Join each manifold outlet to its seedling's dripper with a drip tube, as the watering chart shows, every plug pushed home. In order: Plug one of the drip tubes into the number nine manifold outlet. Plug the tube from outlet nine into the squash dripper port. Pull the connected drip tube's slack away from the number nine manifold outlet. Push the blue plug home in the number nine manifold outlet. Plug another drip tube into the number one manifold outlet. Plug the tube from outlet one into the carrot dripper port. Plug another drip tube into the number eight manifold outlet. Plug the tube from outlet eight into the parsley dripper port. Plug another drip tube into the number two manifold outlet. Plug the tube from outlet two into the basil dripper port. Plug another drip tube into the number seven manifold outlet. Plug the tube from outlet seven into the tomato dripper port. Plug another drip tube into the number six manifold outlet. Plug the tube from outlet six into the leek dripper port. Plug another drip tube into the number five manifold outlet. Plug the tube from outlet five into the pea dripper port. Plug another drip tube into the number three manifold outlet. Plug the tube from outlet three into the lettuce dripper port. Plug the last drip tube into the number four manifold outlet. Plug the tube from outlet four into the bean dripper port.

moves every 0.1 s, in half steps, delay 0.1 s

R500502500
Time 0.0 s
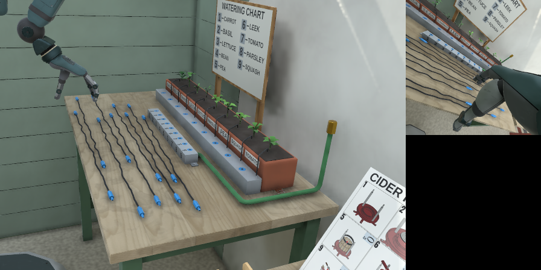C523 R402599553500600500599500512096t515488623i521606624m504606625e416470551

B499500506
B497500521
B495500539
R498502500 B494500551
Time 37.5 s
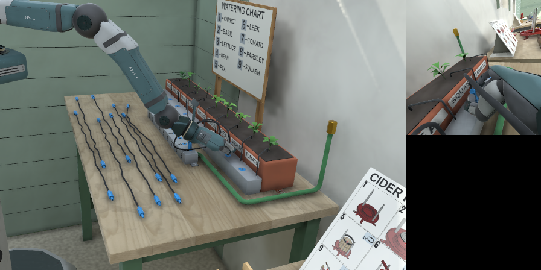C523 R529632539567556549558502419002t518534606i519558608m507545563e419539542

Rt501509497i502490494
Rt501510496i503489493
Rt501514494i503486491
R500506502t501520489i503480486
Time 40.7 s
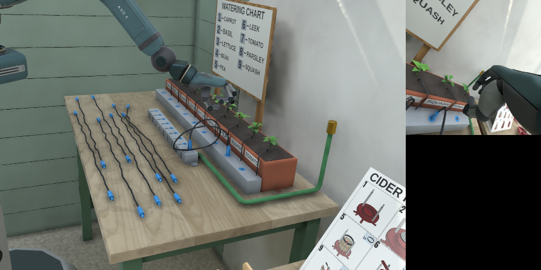C523 R520595533540591492591459494010t518529606i518565608m507544574e409500542

R419500462443470519500
R413514460445470523500
R417526459448470524500
R425558461455474521500
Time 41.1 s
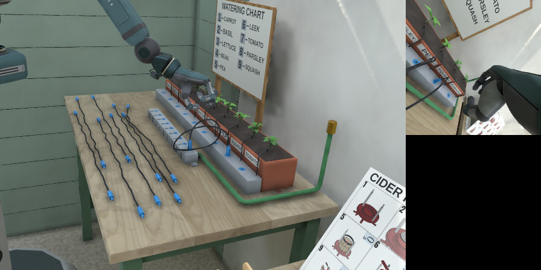C523 R501596524532585459592481534010t518529606i518565608m507544574e401489541

R436590465467480517500
R454610472480488512500
R468618480491496506500
R475616486
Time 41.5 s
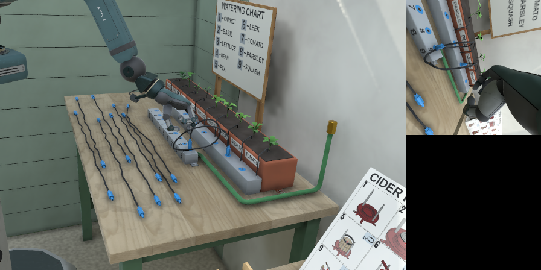C523 R490614518530580448589496545010t518529606i518565608m507544574e404494538

R480606490500502500500
R484590491500502500500
R489572494
R491552496
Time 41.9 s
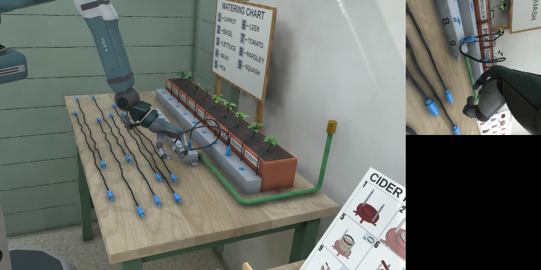C523 R486635516529580447590497544010t518529606i518565608m507544574e412510535

R493536497
R498518500500500500500
hold
R500502500
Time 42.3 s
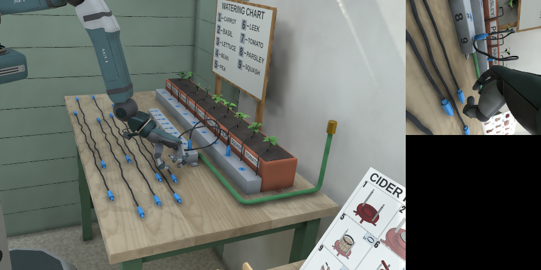C523 R486641515529580447590497544010t518529606i518565608m507544574e414516534

hold
R496500503t500498500i500502499
R480492512497496494500
R459482522492492491500
R446476535487488486500
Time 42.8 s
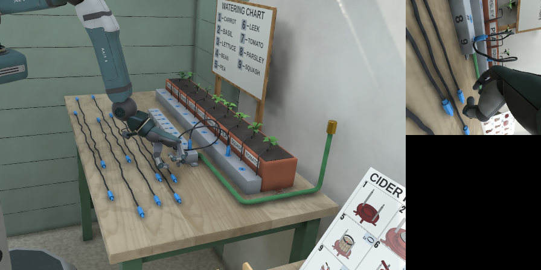C523 R483640517532578446589495545013t518527606i518566607m507544574e414514535

R444472545484484483500
R454472556482480479500
R469470561481478477500
R486472564481478475500
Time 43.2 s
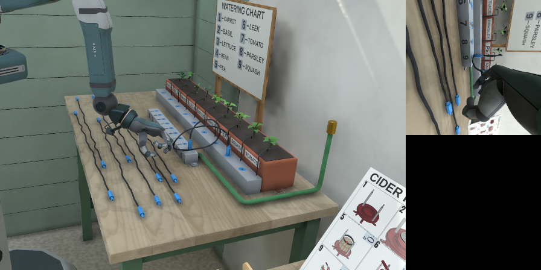C523 R473634526546568443583491555013t518527606i518567607m507544574e414511539

R501476561481480473500
R529486545483484477500
R556496526486490482500
R559508501492496489500
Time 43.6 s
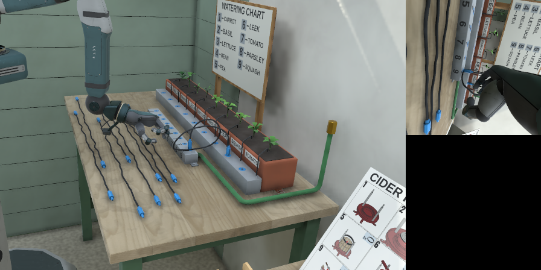C523 R475627538565550443572485568013t518527606i518567607m507544574e415514547

R546518485497502494500
R531518482
R518514486500502500500
R507508495
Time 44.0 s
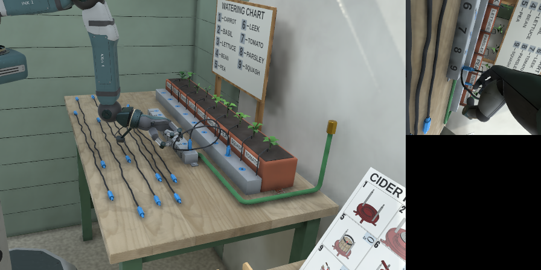C523 R485629536568544441571484569013t518527606i518567607m507544574e417520546

hold
R500502500
hold
Rt500505500i500496500
hold
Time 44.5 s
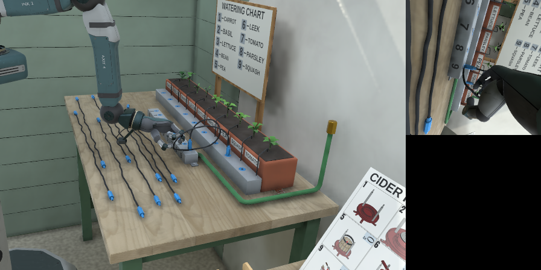C523 R486630535567544441571484569013t518527606i518567607m507544574e417521546

Ri500496500
Ri500495500
Rt500501500
Rt500501500i500495500
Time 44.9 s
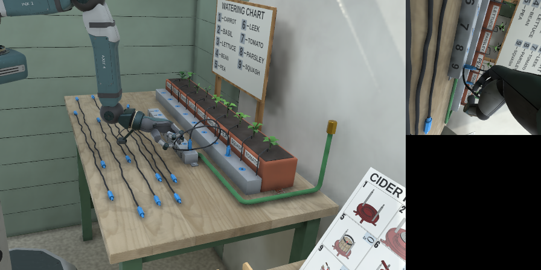C523 R486630535567544441571484569005t518532606i518561608m507544574e417521546

Rt500502500i501495500
Rt500503500i501495500
Rt500504500i501495500
Ri500495500
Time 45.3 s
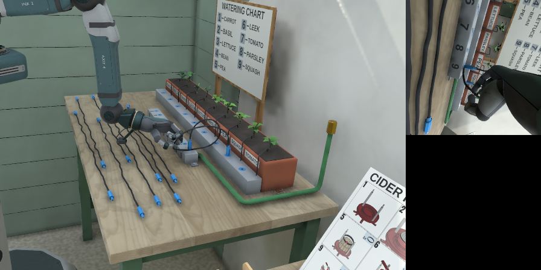C523 R486630535567544441571484569000t518534606i519555608m507544574e417521546

Rt500503500i500496500
Rt500503500i500495499
Rt500504500i501495499
Rt500500499i500499499
Rt501505497i501496497m500500499
Rt501508495i502492495m500500497
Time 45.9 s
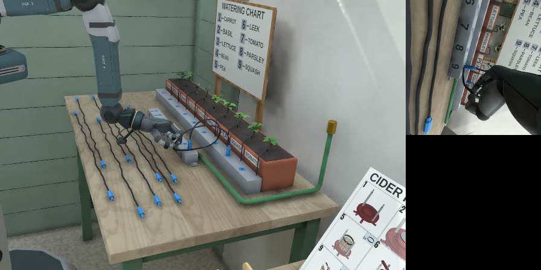C523 R486630535567544441571484569000t517536607i519552609m507544574e417521546

Rt501511494i502490494
Rt501510495m500500497
Rm500500497
Rm500500497
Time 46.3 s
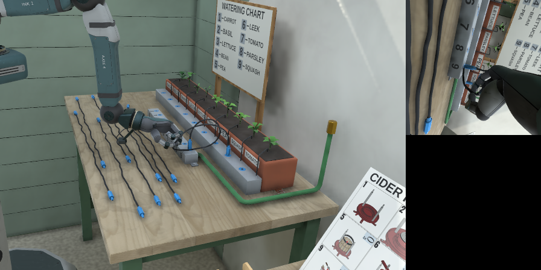C523 R486630535567544441571484569000t518537606i520552608m507544571e417521546

Rm500500497
R502502498t501511495i502490494m500500497
R507502493500502500500t501513493i502488492m500500497
R511502484m500500497
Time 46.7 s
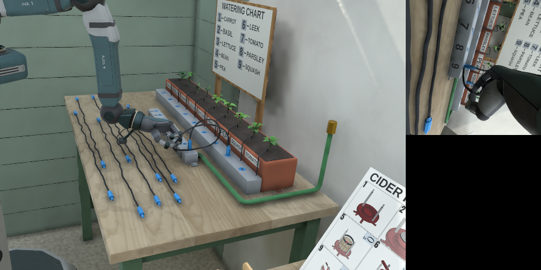C523 R487630535567544440571484568000t518537606i519552608m507544567e417521545

R519502474500504500500m500500497
R526504466500506500500m500500497
R528504464500506500500m500501498
R529502462500506500500
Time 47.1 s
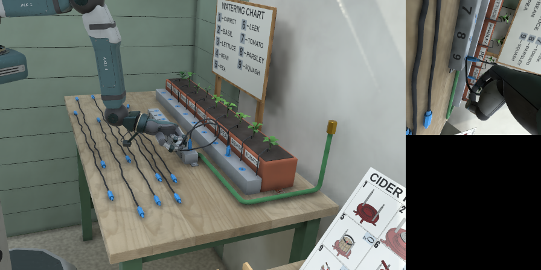C523 R491630528565544438574484566000t518538606i519552608m507544564e417522543

R529502462500506500500m500501499
R528504466500506500500
R521504472
R514502479500504500500
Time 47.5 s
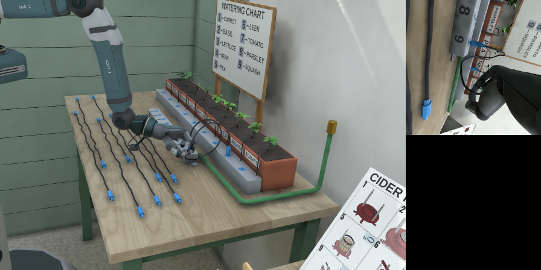C523 R498631520562544435577484562000t518538606i519551608m507545563e417525538

R508502490
hold
R500502500
hold
hold
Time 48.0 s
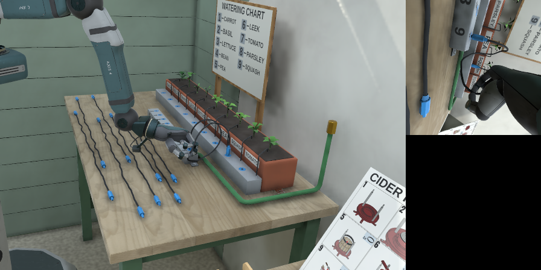C523 R499631518561544434577484562000t518538606i519551608m507545563e417525538

Rt500508496i501494496m500499503
Rt500499499i499505499m500498507
Rt499492501i498512500
Rt500490502i498513500
Rt500490503i499511501m500500502
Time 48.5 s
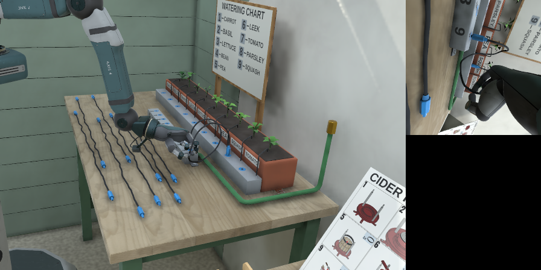C523 R499631518561544434577484562005t517532606i518561607m507543569e417525538

Rt500496500i499504500m499500505
Rt500500499
Ri500499500
hold
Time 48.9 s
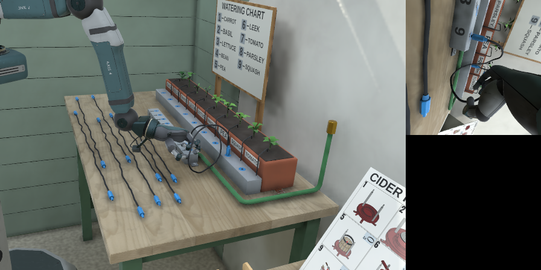C523 R499631518561544434577484562011t517529607i517566608m506543574e417525538

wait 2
R498500502
R492496510500498500500
R483490518
R473482528500496500500
R465476539500494500500
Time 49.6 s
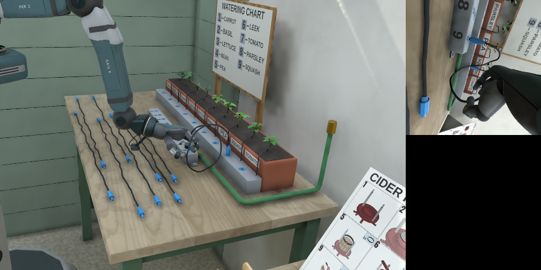C523 R497629520562544435577484562010t517529606i517565608m506543574e417523539

R455476553498490502500
R447480565497488505500
R447488573495486507500
R454498578494482509500
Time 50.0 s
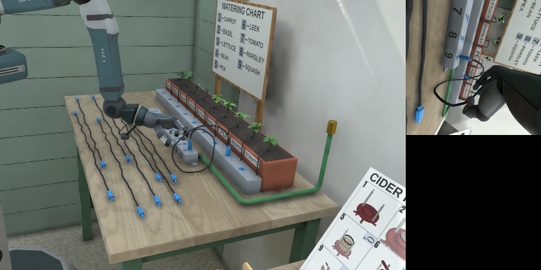C523 R486624534566545440571487569010t517529606i517565608m506543574e415513546

R471508583492480512500
R492518585492480510500
R522526573491482508500
R549534552493488507500
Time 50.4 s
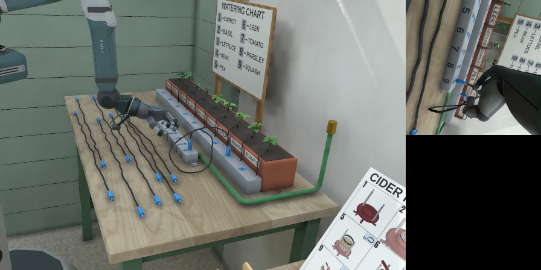C523 R482626551571546447562496579010t517529606i518565608m506543574e415513556

R560536517497496505500
R561532488500502502500
R548526476502506500500
R534522477
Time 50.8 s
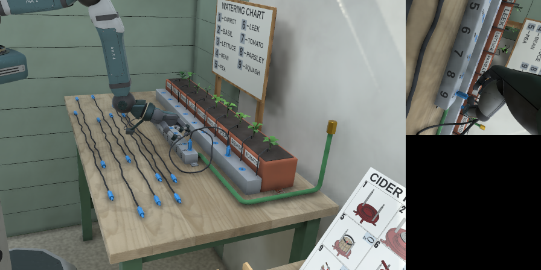C523 R493632554571547447560500580010t517529606i518565608m506543574e417519556

R524518485500502500500
R515510491500502500500
hold
hold
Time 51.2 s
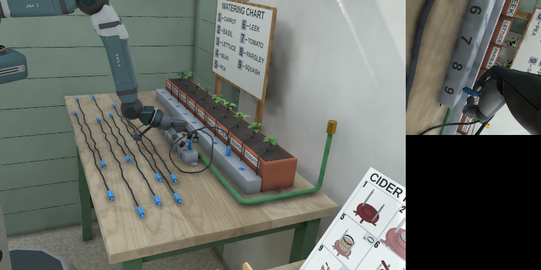C523 R499635550569547445562500578010t517529606i518565608m506543574e418524554

hold
R498504502t500504500i500495500
hold
R498504502t500504500i501495500
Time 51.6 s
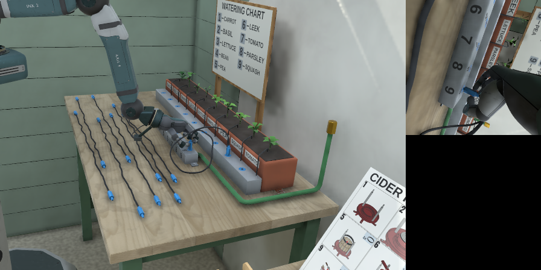C523 R499636550569547445562500578008t517530607i518563608m506543574e418524554

Ri501495500
Rt500501500i501495500
Rt500497500i500495500
Rt500500499i500498499
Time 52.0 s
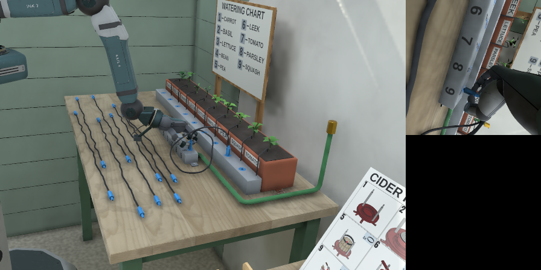C523 R499636550569547445562500578003t517533607i519559609m506543574e418524554

Rt501504497i501496497m500500498
Rt501509496i501494496m501500497
Ri501494496
Rt500508497i501492496m500500497
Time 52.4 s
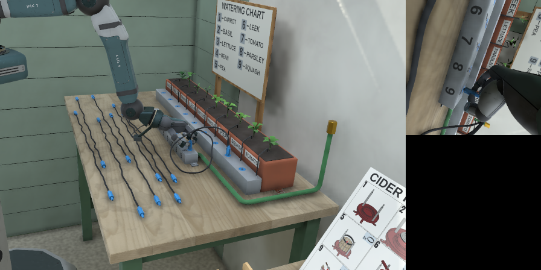C523 R499636550569547445562500578002t518533606i519557607m506543572e418524554

Rt501508497m500500497
Rm500500497
Rm500500497
hold
Rm500500497
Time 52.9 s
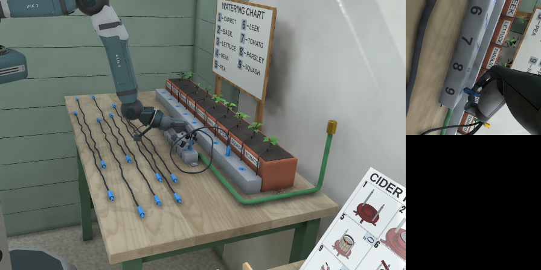C523 R498636550569547445562500578001t518534606i518557608m507543567e418524554

hold
Rm500500497
Rt501510495i502489494m500501498
R500504500498500498500t502517490i504483489
R498508500497500496500t502521488i504481487m500501499
